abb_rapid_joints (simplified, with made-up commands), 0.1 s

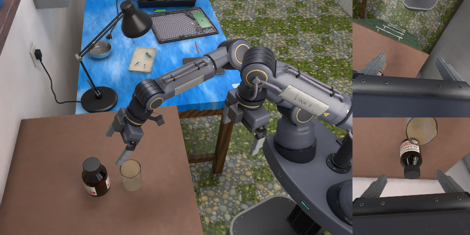R joints 14 43 23 54 -43 54 13, 719 -321 195, 56 -5 -83, 9 100 0, 110. L joints -49 46 -5 35 -12 113 42, 438 -85 360, 0 0 -100, 0 100 0, 110. Torso joints 581. Camera 846 293 999, -33 -59 -74, -88 47 2
T_ROB_R: MoveAbsJ [14.1,42.5,22.9,54.4,-42.9,53.9,13.5], v10, fine, tool0;
T_ROB_R: g_MoveTo 109.7;
T_ROB_L: MoveAbsJ [-48.7,46.3,-4.5,35.1,-11.7,112.7,42.0], v10, fine, tool0;
T_ROB_L: g_MoveTo 110.0;
Set_torso [581.0];

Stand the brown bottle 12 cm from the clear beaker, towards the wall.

Stop;
